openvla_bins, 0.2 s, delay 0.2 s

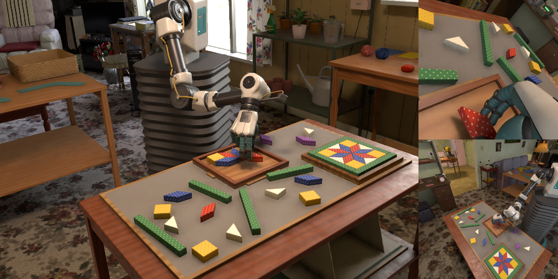R 130 46 1349, 6 91 41, -38 40 -84, 23, tips 15 28 124, 24 69 125, 6 64 124, -10 43 56, -22 42 51. Base. Camera 656, -5 -91 -41

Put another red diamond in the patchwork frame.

127 132 129 128 128 128 22 128 128 128 128 128 128 128 128 128 128 128 128 128 128 128 128 128 128
